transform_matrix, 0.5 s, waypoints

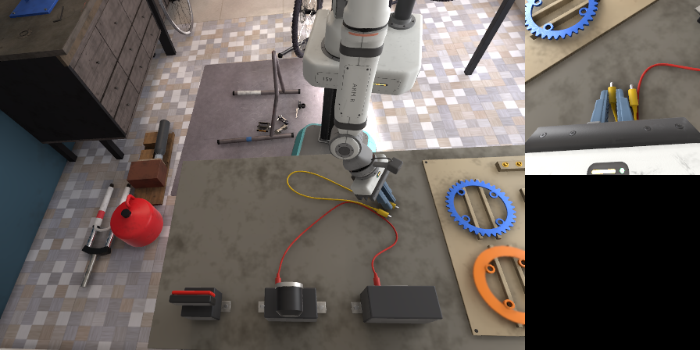R 532 186 896, 19 59 -78, 95 -30 1, 12. Camera 924 51 1635, -47 -24 -85, -27 96 -12
matrix: 0.232 0.954 0.191 0.532 0.749 -0.301 0.590 0.186 0.620 0.006 -0.784 0.896; gripper: 0.012

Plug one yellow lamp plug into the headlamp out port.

matrix: 0.334 0.909 0.249 0.561 0.713 -0.416 0.564 0.162 0.616 -0.010 -0.788 0.929; gripper: 0.000
